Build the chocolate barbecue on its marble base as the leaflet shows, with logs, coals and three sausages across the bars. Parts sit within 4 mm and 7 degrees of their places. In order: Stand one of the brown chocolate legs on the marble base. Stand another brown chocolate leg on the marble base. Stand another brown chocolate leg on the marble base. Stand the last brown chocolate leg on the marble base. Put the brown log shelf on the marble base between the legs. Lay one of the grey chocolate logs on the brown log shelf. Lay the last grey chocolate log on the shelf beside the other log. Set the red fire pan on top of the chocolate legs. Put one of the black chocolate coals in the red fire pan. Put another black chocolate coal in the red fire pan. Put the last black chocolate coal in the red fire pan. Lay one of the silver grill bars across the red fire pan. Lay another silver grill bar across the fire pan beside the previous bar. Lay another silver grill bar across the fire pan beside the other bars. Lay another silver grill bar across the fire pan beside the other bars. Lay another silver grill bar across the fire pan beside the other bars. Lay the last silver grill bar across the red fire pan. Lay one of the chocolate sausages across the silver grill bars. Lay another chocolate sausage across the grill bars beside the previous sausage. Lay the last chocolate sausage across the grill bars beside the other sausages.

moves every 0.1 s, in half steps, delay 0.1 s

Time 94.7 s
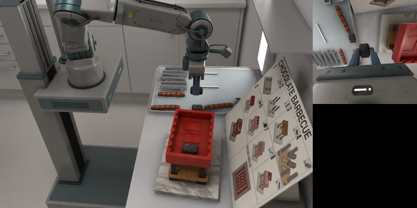C539 R524653448499600501484501401028e438576452

R483468388498502501500
R481472389498504501500
R481476389500504500500
R483490390
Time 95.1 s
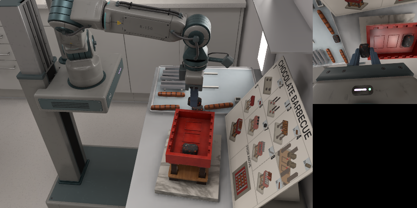C539 R520646426499600501483500402028e435580447

R485506396498502501500
R489520424498502501500
R494526456498502501500
R497518482
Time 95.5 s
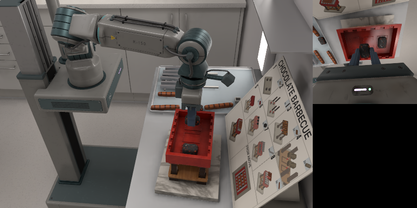C539 R516646405499600501481501402028e437587442

hold
hold
hold
R501512502
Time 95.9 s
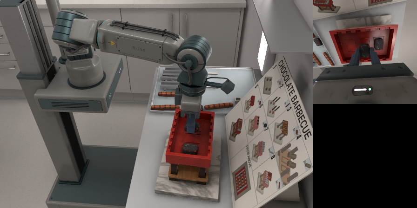C539 R516649403499600500481500402028e437589441

R501524502
R500536500
R500538500
R501534502
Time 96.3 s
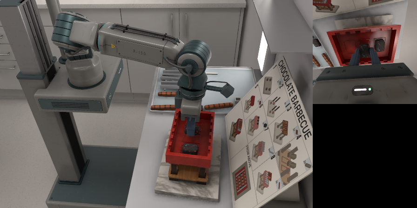C539 R516654403499600500481500402028e437591440

R501524502
R500512500
R500506500500500500510
R500502500
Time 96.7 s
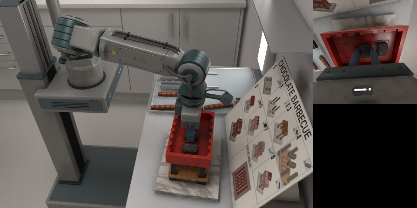C539 R516658403499600500481500402028e437592439

hold
hold
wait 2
R500484500
R501468502500502500500
